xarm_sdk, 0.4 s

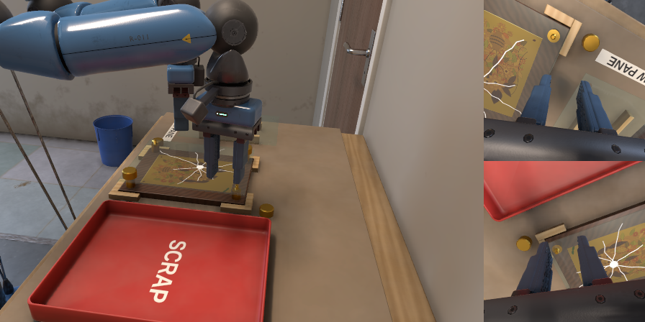R 551 -85 89, 1 0 -100, -98 20 -1, 35. L 428 106 88, 0 0 -100, -26 97 0, 35. Base. Camera 622 -622 401, -8 88 -47, 99 11 5
right.set_servo_cartesian([550.8, -84.9, 89.1, -179.7, -0.1, -101.4])
right.set_gripper_position(316)
left.set_servo_cartesian([428.5, 106.1, 88.5, -180.0, -0.2, -165.0])
left.set_gripper_position(319)
base.move(0.0, 0.0, 0.0)

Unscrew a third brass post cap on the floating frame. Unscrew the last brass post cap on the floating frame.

right.set_servo_cartesian([509.6, -81.3, 88.0, -180.0, -0.1, -151.7])
left.set_servo_cartesian([463.0, 96.6, 88.8, -180.0, 0.0, -210.3])
base.move(-0.1, 0.1, 0.0)
